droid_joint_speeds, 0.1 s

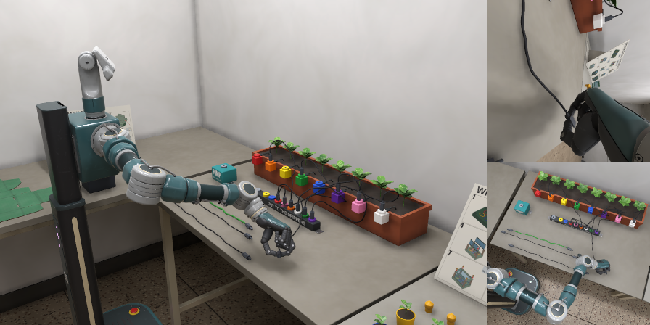R joints 98 100 -117 96 -150 63 -141, 342 -698 43, -36 -54 -76, 84 -55 -1, 2, tips 18 34 106, 18 58 107, 7 45 63, -10 43 56, -22 42 50. Torso joints 626. Base. Camera -434 -1708 836, 51 78 -35, 83 -56 -4

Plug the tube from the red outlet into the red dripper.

[0.17, -0.10, 0.35, 0.24, 0.50, 0.57, 0.12, 1.00, 0.000, 0.000, 0.000, 0.000, 0.000, 0.000, 0.000, 0.000, 0.000, 0.000, 0.000, 0.000, 0.000, 0.000, 0.000, 0.000, 0.000, 0.000, 0.00]
